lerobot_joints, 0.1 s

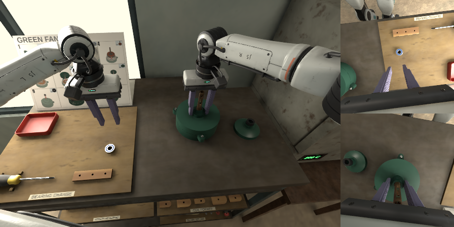R joints 91 -1 -103 49 -81 81 -148, 567 -3 85, 0 0 -100, -29 96 0, 49. L joints 59 54 -54 109 -104 105 -115, 435 285 112, 0 1 -100, -32 95 1, 40. Torso joints 367. Base. Head 12 49. Camera 147 16 533, 64 14 -75, 21 -98 0
{"right_j1.pos": 90.5, "right_j2.pos": -1.1, "right_j3.pos": -102.9, "right_j4.pos": 49.0, "right_j5.pos": -80.8, "right_j6.pos": 80.6, "right_j7.pos": -147.5, "right_grip.pos": 38, "left_j1.pos": 58.5, "left_j2.pos": 54.1, "left_j3.pos": -53.8, "left_j4.pos": 108.6, "left_j5.pos": -104.3, "left_j6.pos": 105.1, "left_j7.pos": -114.7, "left_grip.pos": 31, "t1.pos": 366.8, "forward.pos": 0.0, "left.pos": 0.0, "turn_left.pos": 0.0, "pan.pos": 12.0, "tilt.pos": 48.8}

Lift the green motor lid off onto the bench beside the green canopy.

{"right_j1.pos": 90.6, "right_j2.pos": -1.2, "right_j3.pos": -102.9, "right_j4.pos": 49.0, "right_j5.pos": -80.8, "right_j6.pos": 80.7, "right_j7.pos": -147.5, "right_grip.pos": 17, "left_j1.pos": 64.0, "left_j2.pos": 51.3, "left_j3.pos": -61.0, "left_j4.pos": 109.8, "left_j5.pos": -102.4, "left_j6.pos": 102.8, "left_j7.pos": -119.3, "left_grip.pos": 31, "t1.pos": 366.2, "forward.pos": 0.0, "left.pos": 0.0, "turn_left.pos": 0.0, "pan.pos": 12.0, "tilt.pos": 48.8}
